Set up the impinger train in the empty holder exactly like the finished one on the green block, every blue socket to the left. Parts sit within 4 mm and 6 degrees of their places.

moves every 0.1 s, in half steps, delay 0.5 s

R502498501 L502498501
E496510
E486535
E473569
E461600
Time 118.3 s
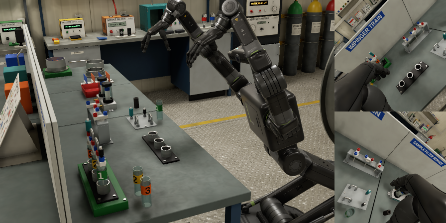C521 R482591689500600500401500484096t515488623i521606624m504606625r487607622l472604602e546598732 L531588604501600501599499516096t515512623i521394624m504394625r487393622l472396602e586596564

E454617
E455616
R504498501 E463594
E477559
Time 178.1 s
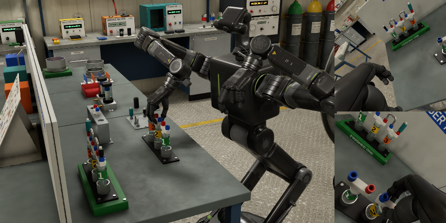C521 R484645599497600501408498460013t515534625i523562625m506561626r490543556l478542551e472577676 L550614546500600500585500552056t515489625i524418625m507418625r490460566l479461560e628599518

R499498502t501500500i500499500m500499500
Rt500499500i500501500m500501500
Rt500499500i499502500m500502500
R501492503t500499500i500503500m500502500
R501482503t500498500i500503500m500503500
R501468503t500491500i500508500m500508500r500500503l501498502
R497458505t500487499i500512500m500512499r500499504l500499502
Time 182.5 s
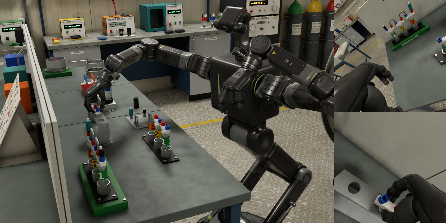C521 R413648644500600499407500464019t516529624i523562626m506563625r490540566l479539560e471597724 L550614547500600500585500552056t515489625i524418625m507418625r490460566l479461560e628600517

R500448500t502523492i498489495m499490495
R500424500t502521493r500500497l501501497
R500400500i498488496r500500497l501500497
R506390499r500500497e507458488
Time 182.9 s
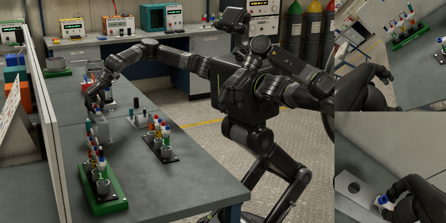C521 R413648644501600500407500464015t515530625i524559626m507561625r490540566l479539559e472597724 L550614547500600500585500552056t515489625i524418625m507418625r490460566l479461560e628600518

R521406492t503521493r500500497l500500498
R541432483
R571458473r500501497l500501498
R596468463
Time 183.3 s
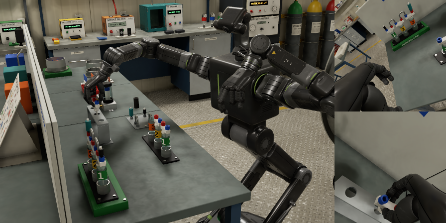C521 R413638644500600499407500464013t515532624i524559625m506560625r490540563l479539556e472595723 L550614547500600500585500552056t515489625i524418625m507418625r490460566l479461560e628600518

R614478455
R618486453r499501498l500501499e507470485
R618490453e506464478
R618492453e505462468
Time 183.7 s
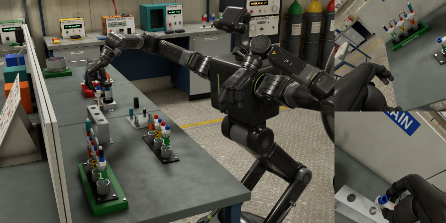C521 R417622642500600499407500464013t515532624i524559626m506560625r490540559l479540554e473589722 L550614547500600500585500552056t515489625i524418625m507418625r490460566l479461560e628599518

R618496453r500502499l500501499e504462463
R618500453e504460451
R613502454e505458447
R606506457e505460442
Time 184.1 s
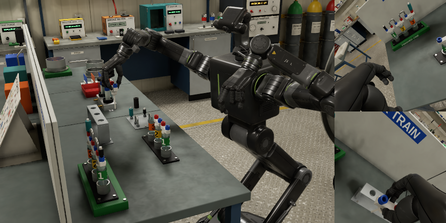C521 R439618633500600499407500464013t515532624i524559626m506560625r490541557l479541552e475584721 L550614547500600500585500552056t515489625i524418625m507418625r490460566l479461560e628599518

R584514467
R555522480
R527516491
hold
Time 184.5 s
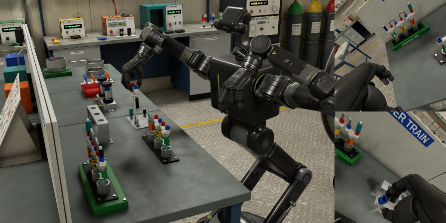C521 R464618623500600500407500464013t515532624i524559626m506560625r490543556l478542551e476575711 L550614547500600500585500552056t515489625i524418625m507418625r490460566l479461560e628599518

hold
hold
hold
hold
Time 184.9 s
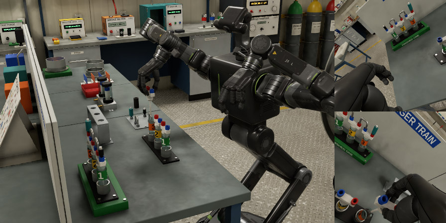C521 R477621618500600500407500464013t515532624i524559626m506560625r490543556l478542551e476571703 L550614546500600500585500552056t515489625i524418625m507418625r490460566l479461560e628599518

hold
R496498502t504521492
hold
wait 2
R499514502501506503500
